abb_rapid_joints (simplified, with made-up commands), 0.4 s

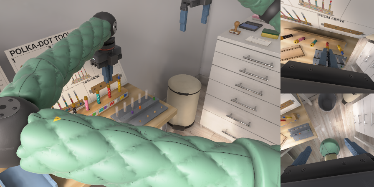R joints 93 34 -63 113 -75 116 -97, 636 -80 308, 0 0 -100, 0 -100 0, 110. L joints 103 47 -97 104 98 -90 63, 778 219 124, 0 1 -100, 12 -99 -1, 7. Torso joints 444. Camera 108 635 620, 61 -53 -59, -65 -76 1
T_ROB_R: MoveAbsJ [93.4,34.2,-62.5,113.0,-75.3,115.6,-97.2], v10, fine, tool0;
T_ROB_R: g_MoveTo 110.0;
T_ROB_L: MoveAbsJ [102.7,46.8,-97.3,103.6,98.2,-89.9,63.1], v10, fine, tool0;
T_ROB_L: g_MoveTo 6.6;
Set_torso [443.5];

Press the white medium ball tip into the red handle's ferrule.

T_ROB_R: MoveAbsJ [93.4,34.2,-62.5,113.0,-75.3,115.6,-97.3], v10, fine, tool0;
T_ROB_L: MoveAbsJ [102.0,46.7,-97.6,103.7,97.6,-89.3,63.2], v30, fine, tool0;
T_ROB_L: g_MoveTo 0.0;
